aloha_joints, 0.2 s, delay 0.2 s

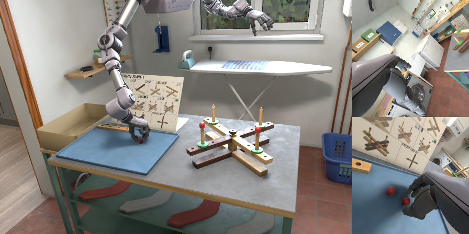R joints -20 41 61 96 -64 -123, 141 -491 38, 0 0 -100, 28 96 1, 32, tips 15 23 124, 23 71 125, 5 70 126, -11 40 66, -27 38 59. L joints -32 61 139 13 -36 27, 418 318 436, 42 2 -91, -80 47 -36, 96, tips 15 12 123, 26 -105 124, 5 -106 125, -16 -106 122, -40 -102 103. Torso joints 730. Base. Camera 1068 -1347 691, -57 71 -41, 80 60 -7
[-0.556, 1.062, 2.421, 0.219, -0.623, 0.479, 1.00, 0.015, 0.012, 0.123, 0.026, -0.105, 0.124, 0.005, -0.106, 0.125, -0.016, -0.106, 0.122, -0.040, -0.102, 0.103, -0.354, 0.716, 1.057, 1.677, -1.109, -2.149, 0.33, 0.015, 0.023, 0.124, 0.023, 0.071, 0.125, 0.005, 0.070, 0.126, -0.011, 0.040, 0.066, -0.027, 0.038, 0.059, 0.730, 0.000, 0.000, 0.000]

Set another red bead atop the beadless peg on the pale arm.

[-0.555, 1.061, 2.421, 0.221, -0.623, 0.477, 1.00, 0.015, 0.012, 0.123, 0.026, -0.105, 0.124, 0.005, -0.106, 0.125, -0.016, -0.106, 0.122, -0.040, -0.102, 0.103, -0.281, 0.677, 0.944, 1.642, -1.130, -2.209, 0.33, 0.015, 0.024, 0.124, 0.023, 0.071, 0.125, 0.005, 0.070, 0.125, -0.011, 0.040, 0.066, -0.027, 0.038, 0.059, 0.730, 0.000, 0.000, 0.000]
